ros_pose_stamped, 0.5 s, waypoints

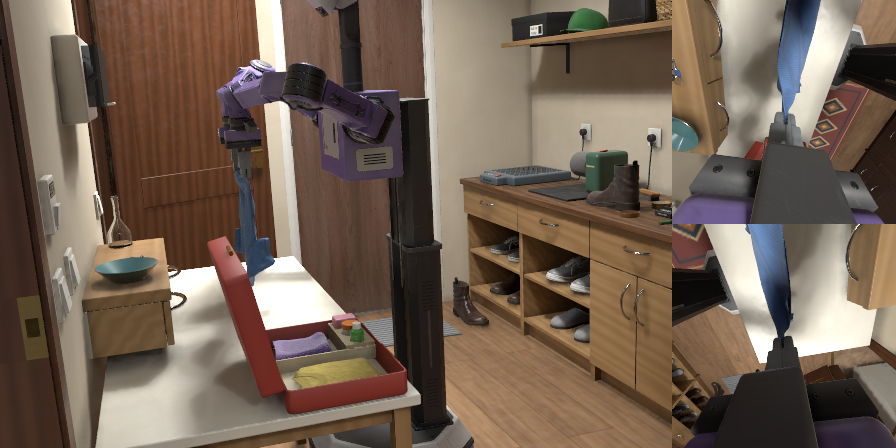R 402 -92 382, 0 0 -100, 100 1 0, 3. L 401 105 382, 0 0 -100, -100 -1 0, 4. Base. Camera 605 2077 619, -22 -96 -20, -97 24 -7
right_pose: {position: {x: 0.4024, y: -0.0918, z: 0.3816}, orientation: {x: 0.704, y: 0.710, z: 0.001, w: 0.000}}
right_gripper: {position: 0.0031}
left_pose: {position: {x: 0.4008, y: 0.1047, z: 0.3822}, orientation: {x: -0.709, y: 0.705, z: -0.002, w: 0.000}}
left_gripper: {position: 0.0037}
base: {forward: 0.0000, left: 0.0000, turn_left: 0.000}

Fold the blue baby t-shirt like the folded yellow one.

right_pose: {position: {x: 0.4025, y: -0.0917, z: 0.3816}, orientation: {x: 0.704, y: 0.710, z: 0.001, w: 0.001}}
right_gripper: {position: 0.0023}
left_pose: {position: {x: 0.4009, y: 0.1048, z: 0.3822}, orientation: {x: -0.710, y: 0.705, z: -0.002, w: 0.001}}
left_gripper: {position: 0.0026}
base: {forward: -0.0002, left: 0.0000, turn_left: 0.000}
